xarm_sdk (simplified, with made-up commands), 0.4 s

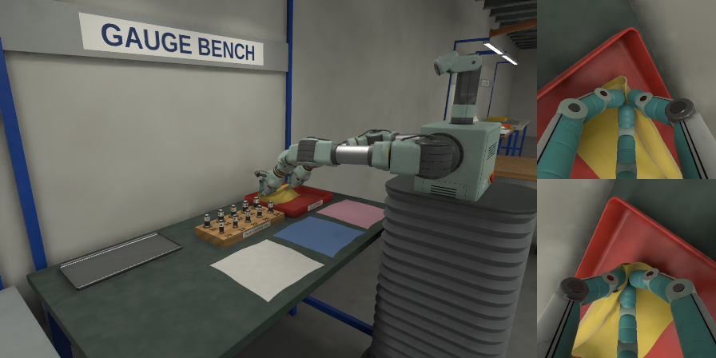R 773 -94 912, 65 0 -76, -76 0 -65, 5, tips 0 -9 147, 8 7 147, -10 7 147. L 782 108 916, 65 -1 -76, 76 0 65, 5, tips 0 10 148, 9 -6 147, -9 -5 147. Base. Camera -192 1156 1372, 64 -72 -26, -75 -67 0
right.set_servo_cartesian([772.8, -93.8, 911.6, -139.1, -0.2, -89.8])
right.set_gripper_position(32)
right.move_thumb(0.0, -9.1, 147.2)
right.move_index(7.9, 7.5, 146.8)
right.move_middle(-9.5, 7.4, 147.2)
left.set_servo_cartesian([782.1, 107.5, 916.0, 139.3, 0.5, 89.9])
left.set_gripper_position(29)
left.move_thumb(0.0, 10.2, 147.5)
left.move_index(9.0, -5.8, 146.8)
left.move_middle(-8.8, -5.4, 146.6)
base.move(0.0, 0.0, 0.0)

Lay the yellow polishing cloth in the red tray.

right.set_servo_cartesian([779.3, -94.0, 902.2, -138.2, -0.1, -89.8])
right.set_gripper_position(0)
right.move_thumb(0.0, -3.5, 144.9)
right.move_index(8.4, 5.2, 146.7)
right.move_middle(-8.3, 5.1, 147.1)
left.set_servo_cartesian([789.1, 107.3, 903.4, 137.8, 0.2, 89.8])
left.set_gripper_position(16)
left.move_thumb(0.0, 8.3, 146.7)
left.move_index(9.0, -5.0, 146.8)
left.move_middle(-8.0, -5.0, 146.9)
